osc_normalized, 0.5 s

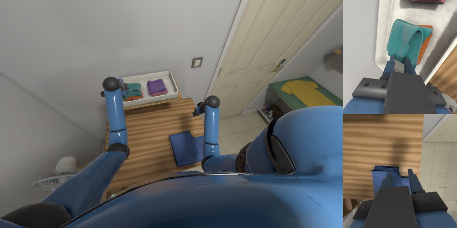R 492 -316 1062, 34 6 -94, 17 -99 0, 45. L 709 141 1205, 65 -3 -76, -76 -6 -65, 29. Base. Camera 98 -18 1750, 53 -14 -84, -26 -97 0

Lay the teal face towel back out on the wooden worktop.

[0.000, 0.000, 0.000, 0.000, 0.000, 0.000, 0.05, 0.016, -0.021, -0.031, 0.077, -0.034, -0.049, 0.38, 0.000, 0.000, 0.000]
